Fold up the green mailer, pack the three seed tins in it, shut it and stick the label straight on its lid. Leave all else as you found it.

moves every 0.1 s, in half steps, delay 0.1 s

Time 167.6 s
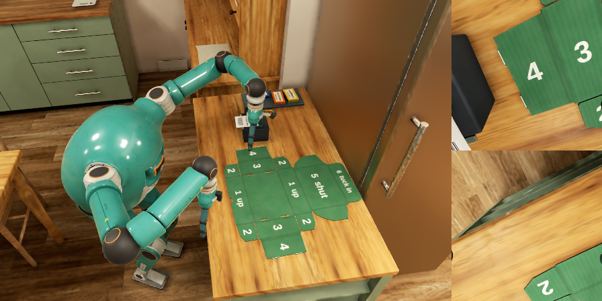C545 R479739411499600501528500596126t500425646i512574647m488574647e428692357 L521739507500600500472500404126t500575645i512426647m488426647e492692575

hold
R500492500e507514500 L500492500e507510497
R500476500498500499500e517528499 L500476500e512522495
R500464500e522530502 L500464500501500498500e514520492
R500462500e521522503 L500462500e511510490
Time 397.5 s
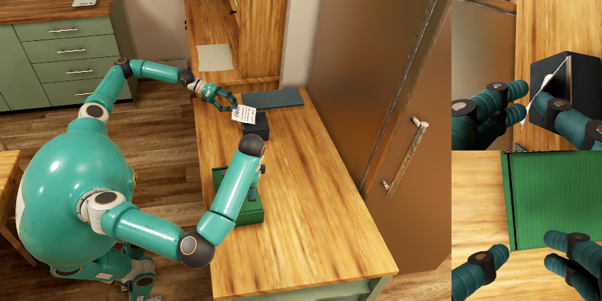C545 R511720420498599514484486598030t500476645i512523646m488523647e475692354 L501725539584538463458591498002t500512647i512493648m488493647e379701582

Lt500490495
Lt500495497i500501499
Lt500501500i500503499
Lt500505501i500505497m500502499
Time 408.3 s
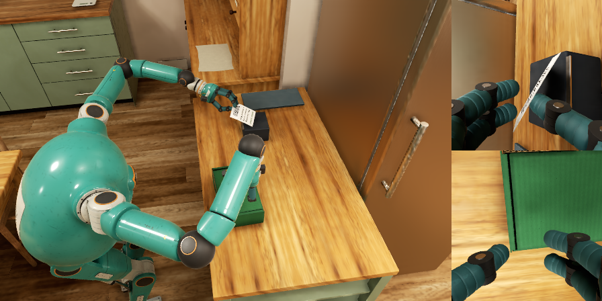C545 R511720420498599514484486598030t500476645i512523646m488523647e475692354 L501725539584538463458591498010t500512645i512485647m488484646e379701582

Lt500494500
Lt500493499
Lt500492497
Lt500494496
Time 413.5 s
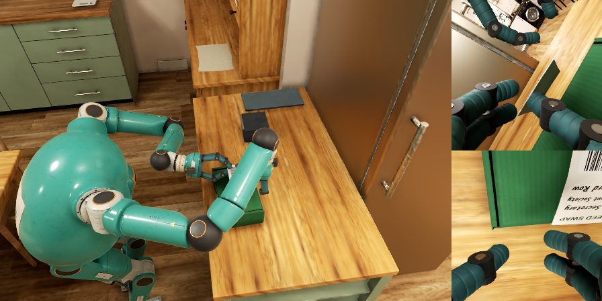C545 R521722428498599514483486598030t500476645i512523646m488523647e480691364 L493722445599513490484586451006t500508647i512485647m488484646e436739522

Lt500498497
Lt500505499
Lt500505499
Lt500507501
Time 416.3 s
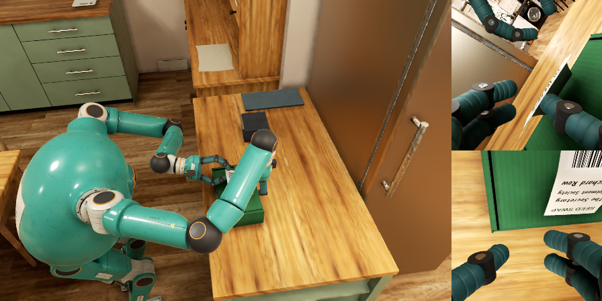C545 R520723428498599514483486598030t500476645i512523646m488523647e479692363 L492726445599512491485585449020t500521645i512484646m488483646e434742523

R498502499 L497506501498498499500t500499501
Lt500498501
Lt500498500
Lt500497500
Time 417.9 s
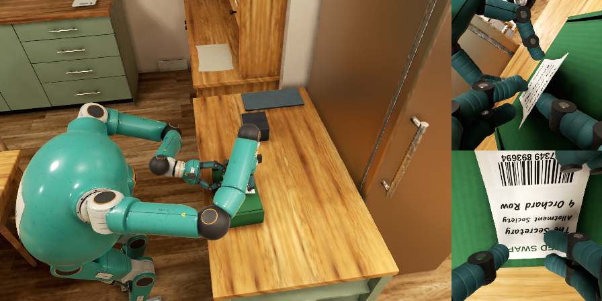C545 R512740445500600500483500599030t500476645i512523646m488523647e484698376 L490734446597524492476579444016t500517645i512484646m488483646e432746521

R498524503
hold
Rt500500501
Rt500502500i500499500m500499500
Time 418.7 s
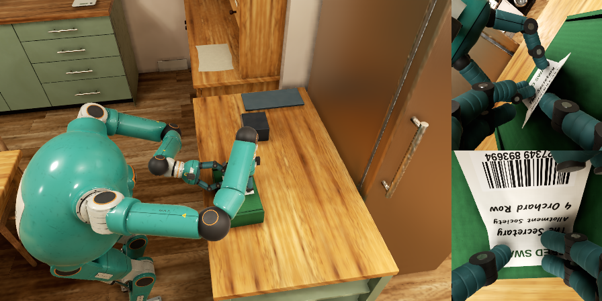C545 R511744446501600500483500598023t500479644i512519645m488520645e485700377 L489735446597524493476579444020t500520647i512484646m488483646e432747521

Rt500499501i500501501m500501501 L465498493e503500490
Rt500497502i500503502m500503502 L465496493t500496498
R501512498t500496502i500505502m500504502 L466494494t500495498
Rt500496502m500504502 L475496495
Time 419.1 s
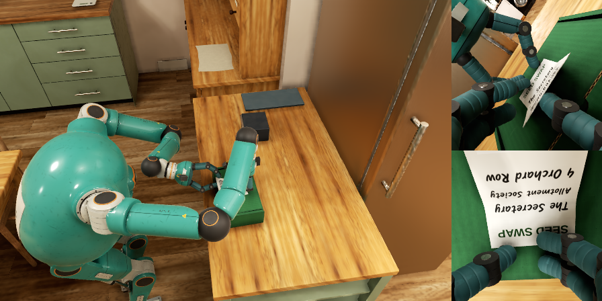C545 R511744446500600500483500598018t500482643i512517644m488517645e485700377 L482734445597524493476580444019t500520646i512484646m488483646e432748519

Rt500495502i500505502m500505502 Lt500496498
Ri500505502
hold
hold
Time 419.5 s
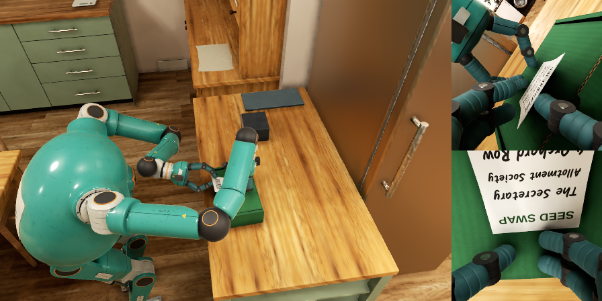C545 R511744446500600501483500599019t500482643i512518645m488517645e485700377 L479734444597524492476579444015t500515644i512484646m488483646e432748518

Lt500501500
Lt500501501
L504502500t500502501
hold
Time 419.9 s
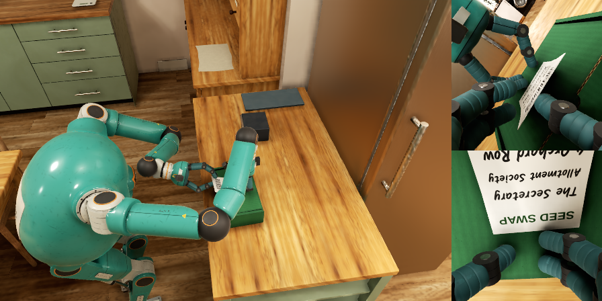C545 R511744446501600501483500598019t500482643i512518645m488517645e485700377 L479734444597524492476579444015t500516645i512484646m488483646e432748518

hold
Lt500501501
Lt500501501
R502500497 L503494502t500501501
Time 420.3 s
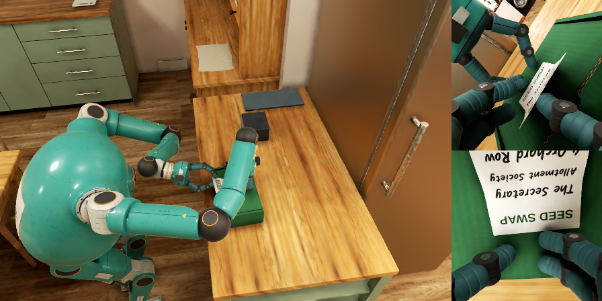C545 R511744446501600501483500598019t500482643i512518645m488517645e485700377 L480734444597524492476579444017t500517645i512484646m488483646e432748518

R504478493 L506480501502500497500
R509458485503500502500 L511468502501500494500
R515448467509500501500t500498500i500502500m500502500e490474471 L512464503501500491500e511476502
R520452451511500502500i500501500e484476456 L516466505501500491500e510476506
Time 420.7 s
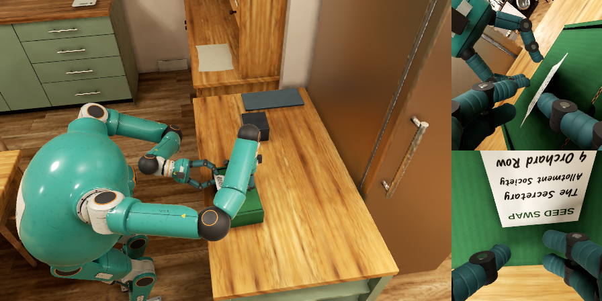C545 R512738444500600502483498598028t500477645i512522646m488522646e484698376 L481729445597521493478580445018t500518646i512484646m488483646e433746518

R524454444511500502500t500499500m500501500 L523470504502500492500t500500499e508480507
R527454444512500503500 L527478505502500492500e504486509
R527454444512500503500 L532490505501500491500e502490513
R519466456509500501500 L534502506501500491500
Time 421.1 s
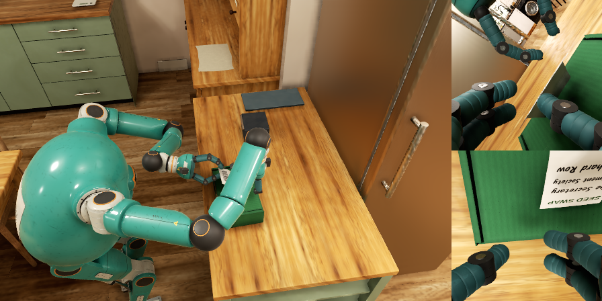C545 R518728432498599511483489598030t500476645i512523646m488523646e481694366 L486723446599515493483582446017t500518645i512484646m488483646e435742519

R509484477 L534510506501500494500
L525514505
hold
L502502501
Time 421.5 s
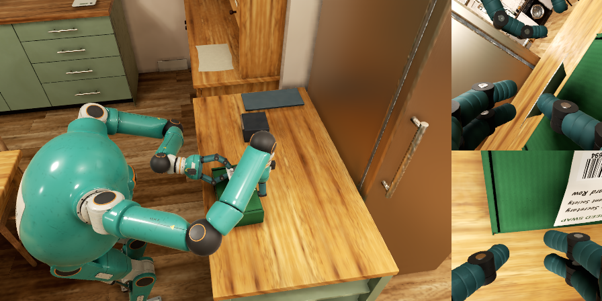C545 R519724428498599514483486598030t500476645i512523646m488523646e479693362 L493725447599512493487583446018t500518645i512484646m488483646e434742522

Lt500499500
hold
hold
hold
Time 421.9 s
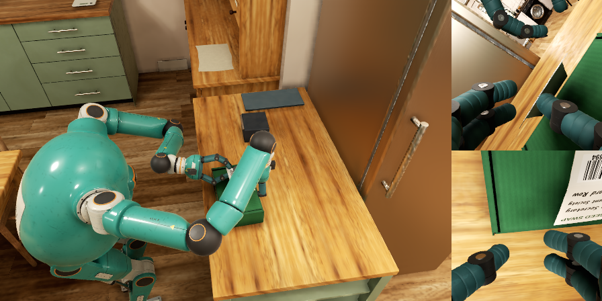C545 R519724428498599514483486598030t500476645i512523646m488523646e479693362 L493725447599512493486583446017t500517645i512484646m488483646e434742522

R501500503 L498500499
Lt500500501
L498500499
hold
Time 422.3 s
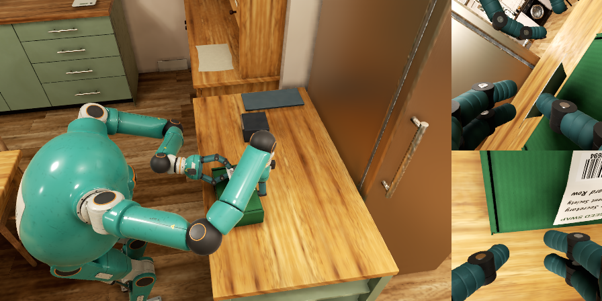C545 R519724428498599514483486598030t500476645i512523646m488523646e479693363 L492725447599512493486583446017t500517646i512484646m488483646e434742522

hold
Lt500501500
R499504502 L500502500
R491512507 L496512500497504501500
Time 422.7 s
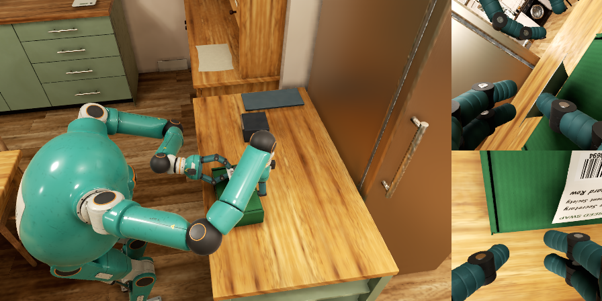C545 R519724428498599514483486598030t500476645i512523646m488523646e479693363 L492725447599512493486583446017t500518646i512484646m488483646e434742522

R485518514497500501500 L494520499496506502500t500500499
R483522518 L492522498497504505500
R483526525496500500500 L492520498496502507500e495506501
R484532542491500499500 L492520498498500508500
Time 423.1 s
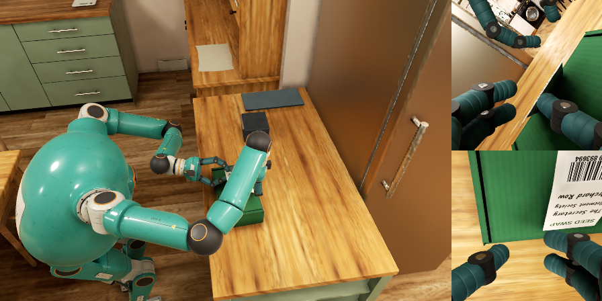C545 R516728431498599512483488598030t500476645i512523646m488523646e480694363 L491729446598514490483582445017t500518645i512484646m488483646e433745523

R484538558486500496500 L491520499498500511500
R486542564485500498500 L491522499497500512500
R487540553488500497500 L494518499497500512500
R491538532
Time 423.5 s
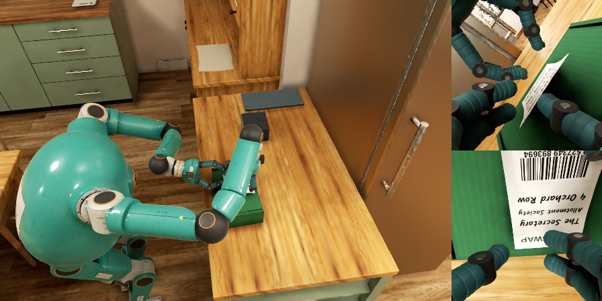C545 R513737443499600502483498598030t500476645i512523646m488523646e483696373 L489733446597522490476579443017t500518645i512484646m488483646e432747523

R494534515498500499500 L500504500
R496534507
R497530505
R497520501
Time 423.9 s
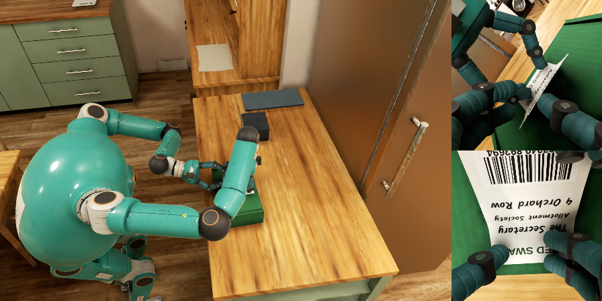C545 R511743446501600501483500599030t500476645i512522646m488522646e485700377 L489734446597524490475578443018t500518645i512484646m488483646e432747523

L500500500t500499500
hold
Rt500504500i500498500m500498500
Rt500507498i500495499m500495499
hold
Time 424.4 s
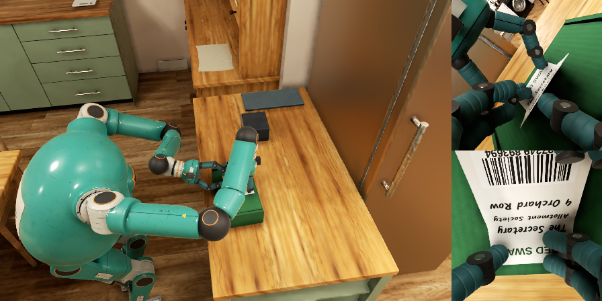C545 R511743446502600501483500599029t500475645i512522646m488522646e485700377 L489735446597524490475578443018t500518646i512484646m488483646e431747523

L502500501t500498500
Rt500503500i500499500m500499500 L503500502
R499516497t500500501i500501501m500501501 Lt500499500
Rt500498501i500502501m500502501 L503500499
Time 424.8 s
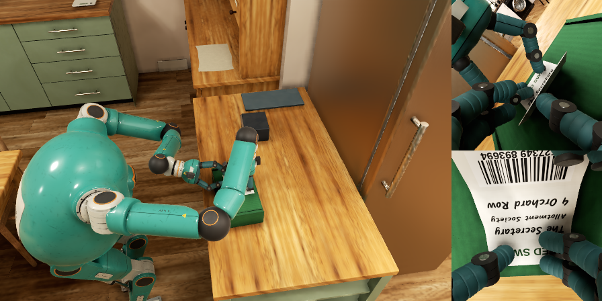C545 R511744447501600501483499599021t500481643i512518645m488519645e485700377 L489734446597523490475578443016t500517646i512484646m488483646e431747523

Lt500501500
Rt500497502i500503502m500503502 L503500499499500502500
Rt500496502 L499504502499500509500
L496510502498500520500
Ri500504501 L497510501495500525500e505494491
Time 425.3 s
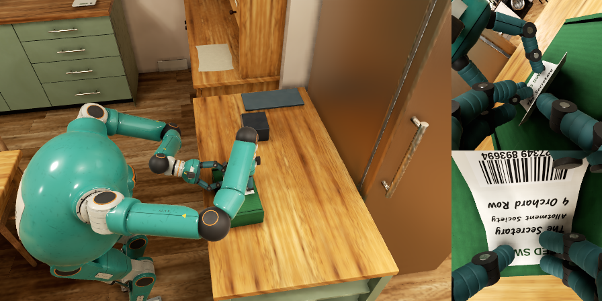C545 R511744447501600501483499599021t500481644i512518645m488519645e485700377 L489735446596526489473577443017t500517646i512484646m488483646e432747522

L498510499495500527500
L500508500495500527500
Rm500504501 L500506500495500527500
L500506500495500527500
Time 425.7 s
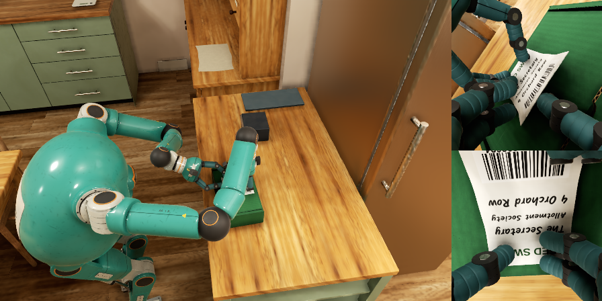C545 R511744447501600501483499598021t500481644i512519645m488519645e485700377 L488737446589544488458568440017t500518646i512484646m488483646e433746520

L500506500495500527500
L502506501495500527500
L503502499495500525500
L501502498496500526500e509486485
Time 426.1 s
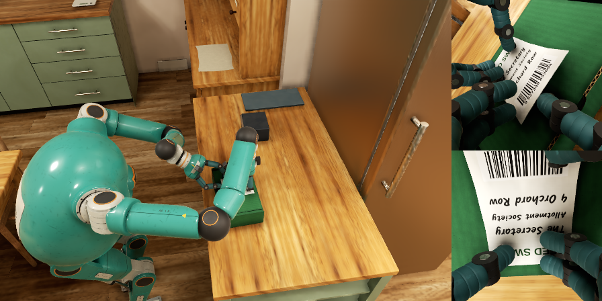C545 R511744447501600501483499599021t500481643i512519645m488519645e485700377 L487739446578561486445556438017t500518646i512484646m488483646e434746516

L498502499495500527500
L496502500495500527500e511482490
L494502499496500526500e514472499
L497500498496500519500
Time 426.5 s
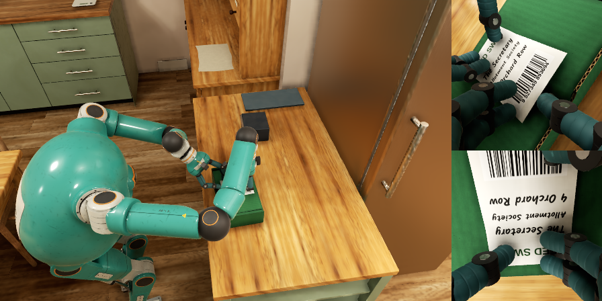C545 R511744447501600501483499599021t500481643i512519645m488519645e485700377 L486740446565575484435542436017t500518646i512484646m488483646e436743513

hold
hold
hold
hold
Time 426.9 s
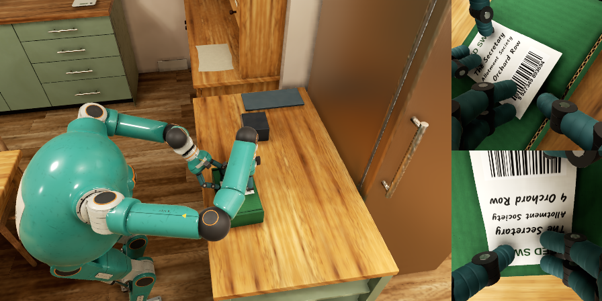C545 R511744447501600501483499599021t500481643i512519645m488519645e485700377 L486740445558579482432535436017t500518646i512483646m488483646e437740513

hold
L502502501
hold
hold
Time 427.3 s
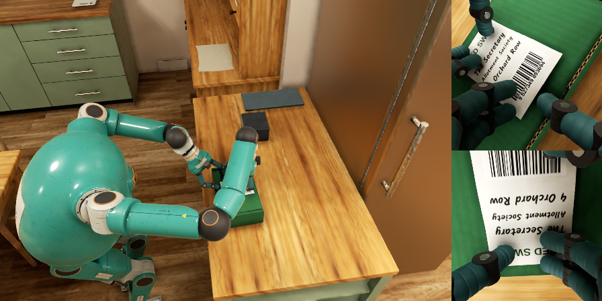C545 R511744447501600501483499599021t500481643i512519645m488519645e485700377 L486740445558579482432536436017t500518646i512483646m488483646e437740513

R499498497 L478480510505504484500t500502500i500498500m500498500e506474534
R495482497e499484502 L454460522510512471500t500510500i500490500m500490500e507448567
R475478499 L458462531516530472500t500518500i500482500m500482500e501430592
R457488498t500498501 L474474536521544480500t500519500i500481500m500481500e487436600
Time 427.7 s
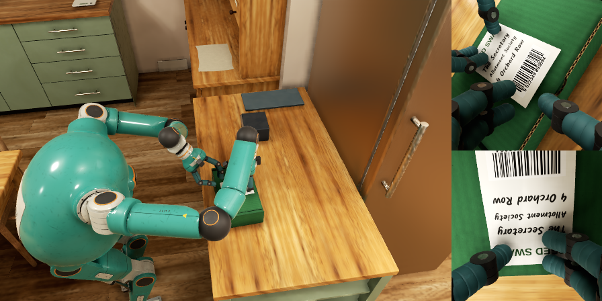C545 R511742446500600500483500598027t500478645i512522646m488522646e485699377 L481735448566573483434545440022t500520646i512481646m488481647e438735520

R467516497 L485484537525552485500e475460592
R489532498 L489486538526556488500e468478581
R500528500499500502500 L491488539526556488500e463484578
R501512503 L491486539527556486500e463494566
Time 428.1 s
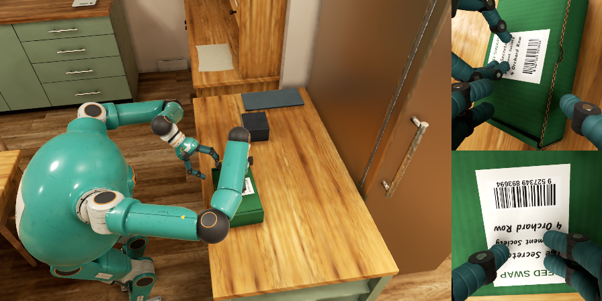C545 R505743446501600500483500599029t500477645i512522646m488522646e484699374 L477731455567568470426563476058t500538646i512463646m488463647e433725540

R499496502m500501501 L491486539527556486500e463498559
R495482501i500501501 L492488537526556488500
R476478497 L492484537524554487500
R458492492 L492484542524552487500
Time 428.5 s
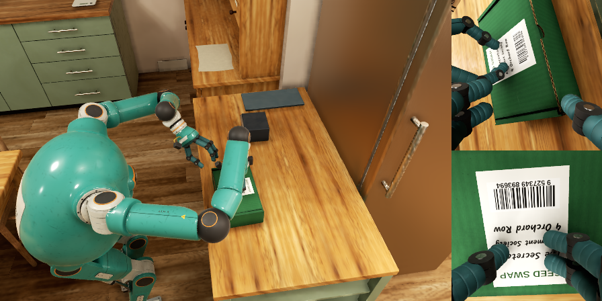C545 R504742446500600500483500598030t500476646i512522646m488523647e484698375 L474728463559568457432571520060t500539646i512462646m488462646e425723553

R467516492 L499482553521544492500
R486532496 L508480565518536497500
R497526501 L517478577514524504500
R500512500 L521476587510516506500
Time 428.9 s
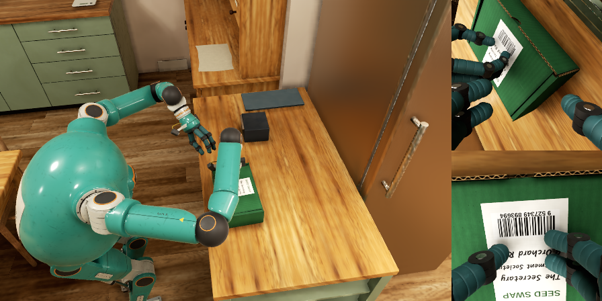C545 R498743445501600500483500598030t500476646i512523647m488523647e483699372 L474724475548572450449569551060t500539646i512462646m488462646e417719563

R500496500 L522474592509514508500
R496480500 L521474587509512508500
R476478497 L513482552
R458492492 L504496516
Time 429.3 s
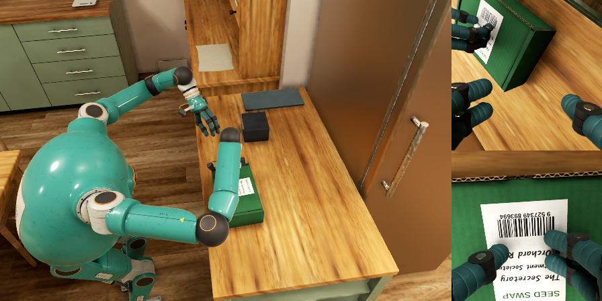C545 R498742445500600500483500598030t500476646i512523647m488523647e483698372 L478718494539578451451563561060t500539646i512462646m488462646e412714568

R466516494 L500502500502500501500
R488532497
R498526499
R500508500
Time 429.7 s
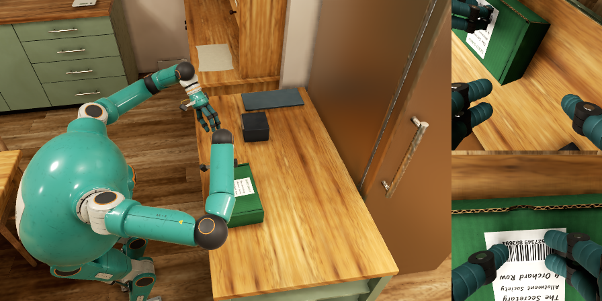C545 R491744444500600500483500598030t500476646i512523647m488523647e483699370 L478718496538579451451562562060t500539646i512462646m488462646e411713568

R500488500
R501464494e497476498 L502500501
R505442468506500501500
R507438437511500502500
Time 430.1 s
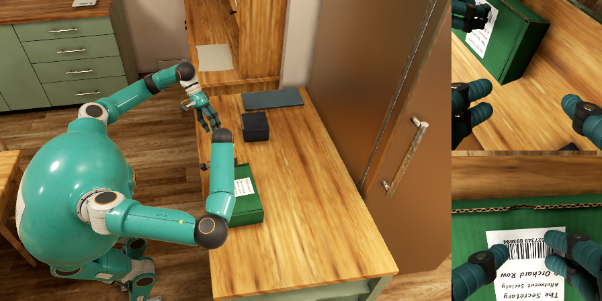C545 R491740443500600500483500598030t500476646i512523647m488523647e483697370 L479718496538579451451561562060t500539646i512462646m488462646e411713568

R509442419515500502500
R507450414514500504500
R505462410512500503500
R503468404512500503500
